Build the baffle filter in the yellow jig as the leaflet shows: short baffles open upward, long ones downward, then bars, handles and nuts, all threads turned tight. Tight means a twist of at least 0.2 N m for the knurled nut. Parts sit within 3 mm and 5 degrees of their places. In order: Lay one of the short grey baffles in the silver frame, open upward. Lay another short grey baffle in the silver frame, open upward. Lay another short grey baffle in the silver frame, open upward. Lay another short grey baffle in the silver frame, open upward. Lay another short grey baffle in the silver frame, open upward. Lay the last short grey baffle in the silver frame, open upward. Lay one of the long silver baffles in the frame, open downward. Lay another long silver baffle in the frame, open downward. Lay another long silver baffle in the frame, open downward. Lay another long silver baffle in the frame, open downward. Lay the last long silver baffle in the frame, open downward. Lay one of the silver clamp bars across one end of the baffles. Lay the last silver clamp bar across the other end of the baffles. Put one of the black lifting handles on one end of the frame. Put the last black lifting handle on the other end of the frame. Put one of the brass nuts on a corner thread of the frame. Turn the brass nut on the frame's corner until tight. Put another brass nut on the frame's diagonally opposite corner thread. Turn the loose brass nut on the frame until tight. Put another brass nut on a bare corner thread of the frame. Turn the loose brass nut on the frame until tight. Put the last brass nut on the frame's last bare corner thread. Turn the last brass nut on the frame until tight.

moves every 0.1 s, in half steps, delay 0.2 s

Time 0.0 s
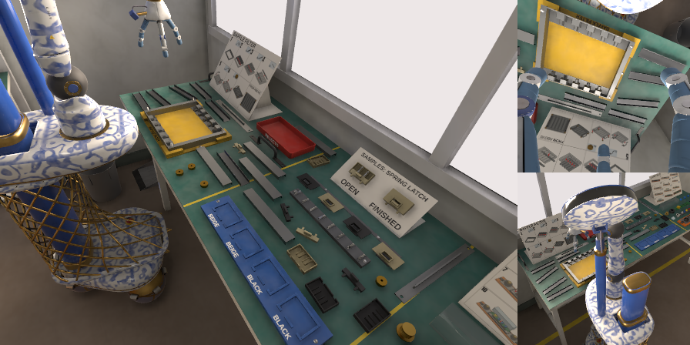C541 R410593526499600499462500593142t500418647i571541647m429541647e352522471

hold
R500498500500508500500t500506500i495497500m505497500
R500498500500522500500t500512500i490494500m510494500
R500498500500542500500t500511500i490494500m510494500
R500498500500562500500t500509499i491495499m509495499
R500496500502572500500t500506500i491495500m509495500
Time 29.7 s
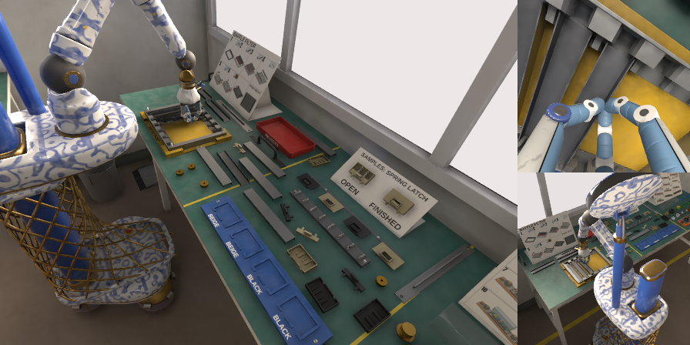C541 R431665518496600501553503415000t500493645i505505646m495505646e393533502

R500466500
R500480500
hold
hold
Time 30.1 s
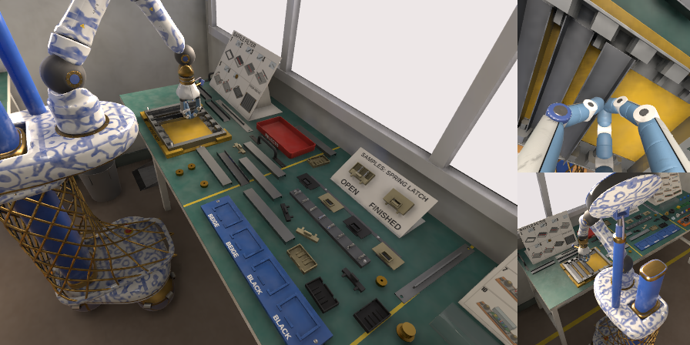C541 R431660518497600501553503415000t500492646i505504646m495504646e390531500

hold
R500502500
R502506500502500500500
R500510500
R500514500
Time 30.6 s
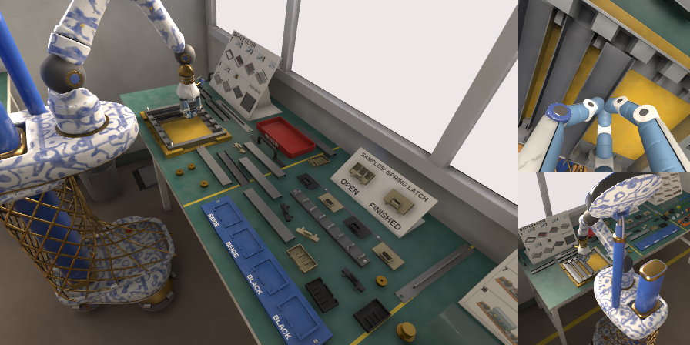C541 R431660518497600501553502415000t500492646i505504646m495504646e390530500

R500516500
R500516500
R500514500
R500512500
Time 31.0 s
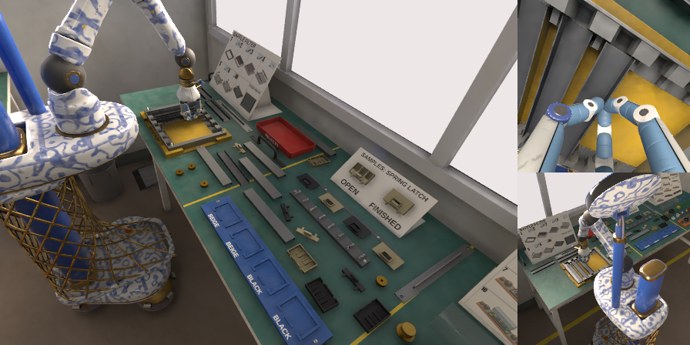C541 R431663518497600502553503415000t500492646i505504646m495504646e391532501

R500510500
R500508500
hold
R500502500
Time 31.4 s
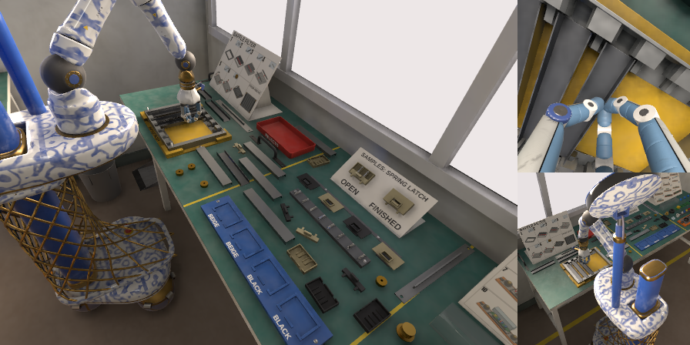C541 R431666518497600502553503415000t500492646i505504646m495504646e393534502

hold
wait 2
Rt500509495i489493492m511493492
Rt500501500i499500500m501500500
Rt500499500i501500500m499500500
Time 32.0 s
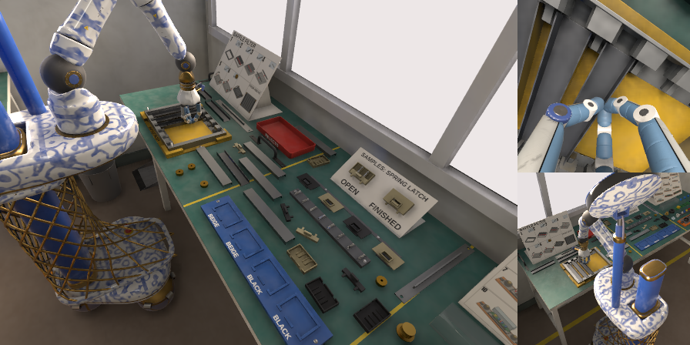C541 R431666518497600502553503415000t500492646i505504646m495504646e393534502

Rt500499500i501500500m499500500
Rt500498499i501500499m499500499
Rt500498499i502501499m498501499
Rt500497499m498501499
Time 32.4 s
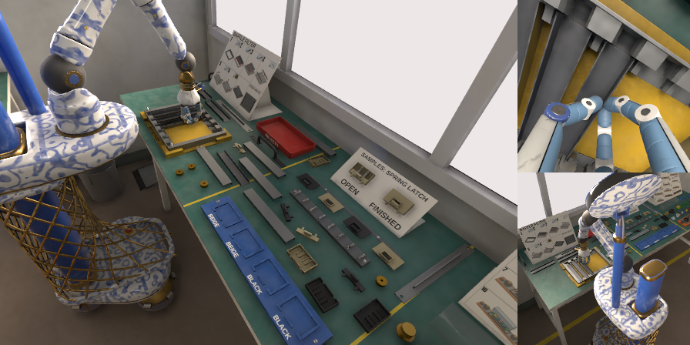C541 R431666518497600502553503415003t500489646i507505646m493505646e393534502

Rt500498500i502501500m498501500
Ri503501501m497501501
Ri503501501m497501501
R500494498t500499501
R500482498
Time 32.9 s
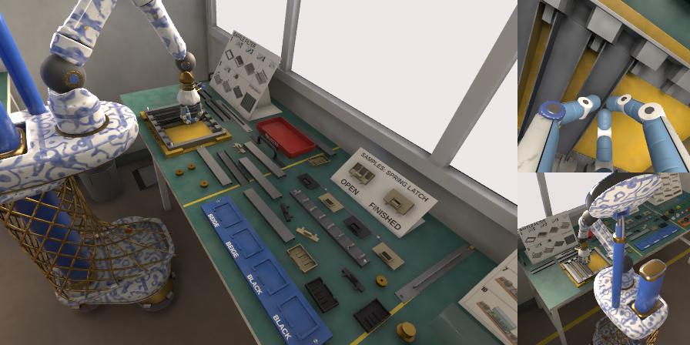C541 R431666518497600502553503415009t500487646i510507646m490507646e393534502

R500470500i501500500m499500500
R500462500m499500500
R510464488500490500500
R529468465498474498500
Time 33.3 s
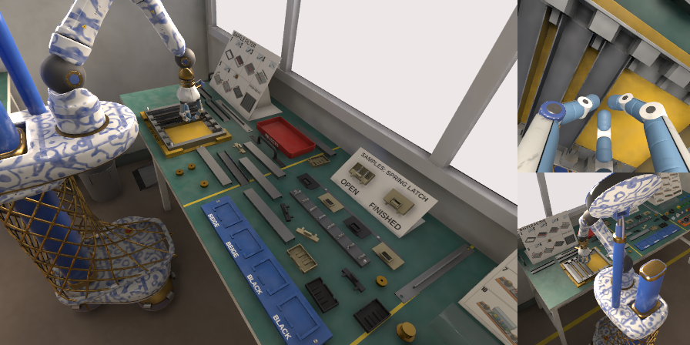C541 R431661518497600502553503415012t500486647i512507646m488507646e390531500

R551476439498454498500
R568486418498436498500
R576496407500426498500
R578500405500424498500
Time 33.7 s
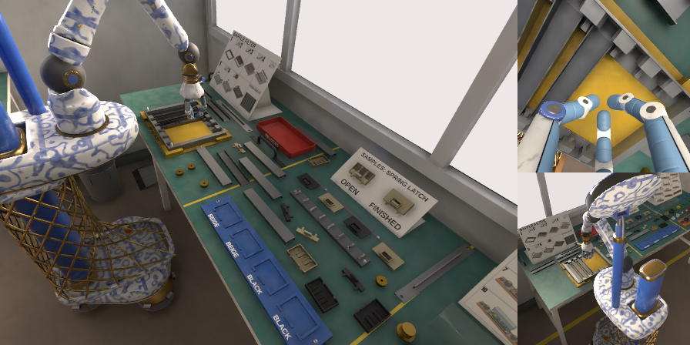C541 R438656509498600501572502431012t500486647i512507646m488507646e392528495

R578500405498424498500
R578500403498424498500e552514445
R580500402500424498500
R578500405500424498500
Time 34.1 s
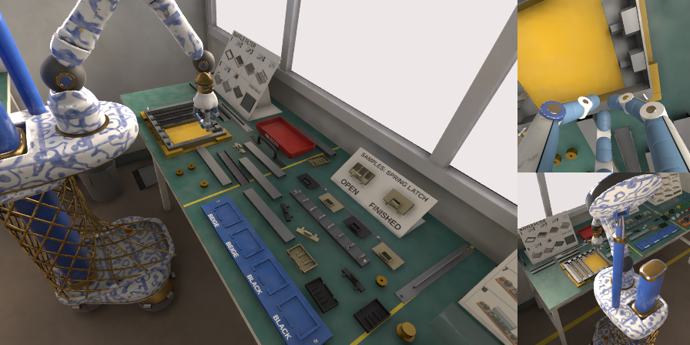C541 R455656489498600499598502479012t500486647i512507646m488507646e404529482

R573504410500428498500
R564512419500436498500
R551520439500450498500
R531526463500470498500
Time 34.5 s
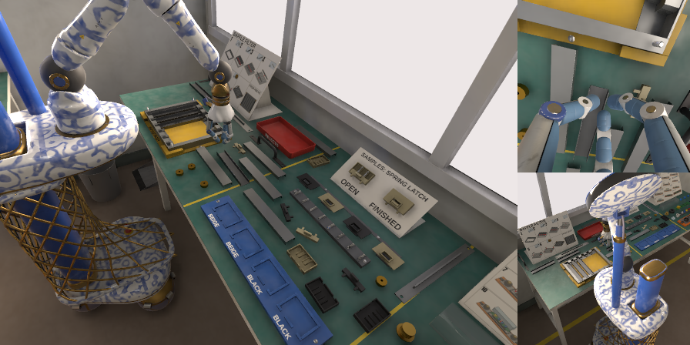C541 R472657468499600500593501537012t500486647i512507646m488507646e417535465

R514522484500486498500
R503512495
hold
hold
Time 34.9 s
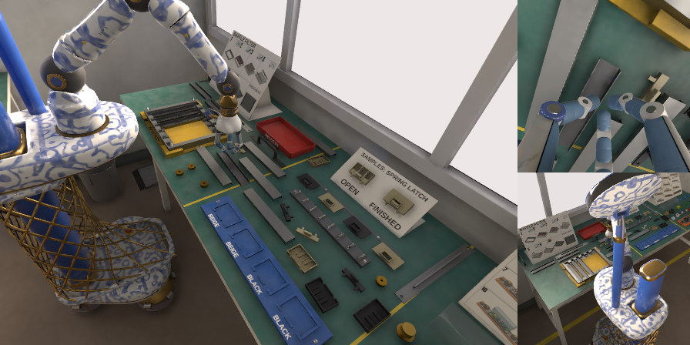C541 R477661463499600500587501550012t500486647i512507646m488507646e421539462

hold
R500516502
R503532506
R503536506
R502530502
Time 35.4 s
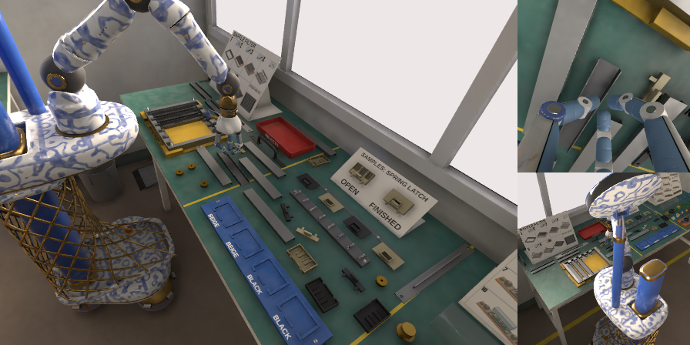C541 R477663463500600500587500550012t500486647i512507646m488507646e423541462

R500518500
hold
hold
Rt500504500i496498500m504498500
